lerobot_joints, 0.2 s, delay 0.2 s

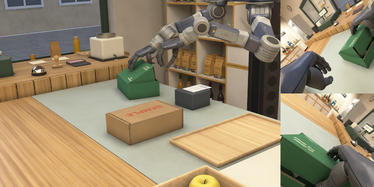R joints 16 69 -82 78 23 -71 68, 633 -23 911, 22 0 -98, 98 -1 22, 86, tips 15 -4 124, 21 98 125, 4 98 124, -13 94 121, -27 94 107. L joints 59 68 -67 87 76 -59 -13, 598 252 992, 22 -13 -97, -83 50 -26, 13, tips 15 -33 124, 21 -61 125, 4 -61 125, -13 -61 122, -28 -63 110. Torso joints 552. Base. Camera 1189 1761 1338, -28 -92 -28, -95 31 -5
{"right_j1.pos": 15.9, "right_j2.pos": 69.1, "right_j3.pos": -81.5, "right_j4.pos": 78.5, "right_j5.pos": 22.8, "right_j6.pos": -70.9, "right_j7.pos": 67.5, "right_grip.pos": 90, "right_thumb_x.pos": 15.3, "right_thumb_y.pos": -3.6, "right_thumb_z.pos": 124.3, "right_index_x.pos": 20.5, "right_index_y.pos": 97.9, "right_index_z.pos": 125.1, "right_middle_x.pos": 3.7, "right_middle_y.pos": 97.6, "right_middle_z.pos": 124.4, "right_ring_x.pos": -12.5, "right_ring_y.pos": 93.6, "right_ring_z.pos": 121.4, "right_little_x.pos": -27.3, "right_little_y.pos": 94.1, "right_little_z.pos": 107.4, "left_j1.pos": 59.1, "left_j2.pos": 68.3, "left_j3.pos": -67.2, "left_j4.pos": 86.9, "left_j5.pos": 76.5, "left_j6.pos": -58.9, "left_j7.pos": -13.2, "left_grip.pos": 13, "left_thumb_x.pos": 14.6, "left_thumb_y.pos": -32.8, "left_thumb_z.pos": 124.4, "left_index_x.pos": 20.7, "left_index_y.pos": -60.6, "left_index_z.pos": 125.0, "left_middle_x.pos": 3.6, "left_middle_y.pos": -60.6, "left_middle_z.pos": 124.9, "left_ring_x.pos": -12.5, "left_ring_y.pos": -61.3, "left_ring_z.pos": 121.5, "left_little_x.pos": -27.8, "left_little_y.pos": -63.1, "left_little_z.pos": 109.6, "t1.pos": 551.5, "forward.pos": 0.0, "left.pos": 0.0, "turn_left.pos": 0.0}

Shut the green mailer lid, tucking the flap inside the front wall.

{"right_j1.pos": 14.9, "right_j2.pos": 70.1, "right_j3.pos": -79.1, "right_j4.pos": 76.4, "right_j5.pos": 29.9, "right_j6.pos": -73.5, "right_j7.pos": 63.2, "right_grip.pos": 76, "right_thumb_x.pos": 14.9, "right_thumb_y.pos": -1.2, "right_thumb_z.pos": 124.5, "right_index_x.pos": 20.5, "right_index_y.pos": 97.1, "right_index_z.pos": 125.3, "right_middle_x.pos": 3.7, "right_middle_y.pos": 97.1, "right_middle_z.pos": 124.5, "right_ring_x.pos": -12.4, "right_ring_y.pos": 92.8, "right_ring_z.pos": 121.6, "right_little_x.pos": -27.3, "right_little_y.pos": 93.3, "right_little_z.pos": 107.3, "left_j1.pos": 59.1, "left_j2.pos": 68.3, "left_j3.pos": -67.2, "left_j4.pos": 86.9, "left_j5.pos": 76.5, "left_j6.pos": -58.9, "left_j7.pos": -13.2, "left_grip.pos": 13, "left_thumb_x.pos": 14.5, "left_thumb_y.pos": -33.1, "left_thumb_z.pos": 124.5, "left_index_x.pos": 20.7, "left_index_y.pos": -60.7, "left_index_z.pos": 125.0, "left_middle_x.pos": 3.6, "left_middle_y.pos": -60.6, "left_middle_z.pos": 124.8, "left_ring_x.pos": -12.6, "left_ring_y.pos": -60.7, "left_ring_z.pos": 121.6, "left_little_x.pos": -27.7, "left_little_y.pos": -63.0, "left_little_z.pos": 109.6, "t1.pos": 551.2, "forward.pos": -0.2, "left.pos": 0.0, "turn_left.pos": 0.0}
